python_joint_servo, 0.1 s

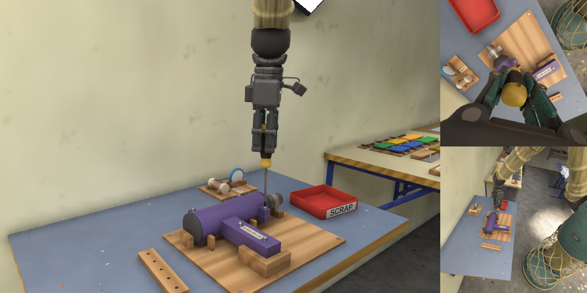R joints 140 -5 -42 122 50 -38 98, 546 -506 224, 2 -2 -100, -13 99 -3, 31. Torso joints 709. Base. Camera 344 240 411, 38 -89 -25, -92 -39 1
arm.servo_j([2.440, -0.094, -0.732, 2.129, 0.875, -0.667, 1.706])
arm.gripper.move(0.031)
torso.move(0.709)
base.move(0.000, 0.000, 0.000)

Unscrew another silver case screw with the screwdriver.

arm.servo_j([2.520, 0.006, -0.651, 2.134, 0.706, -0.582, 1.308])
arm.gripper.move(0.022)
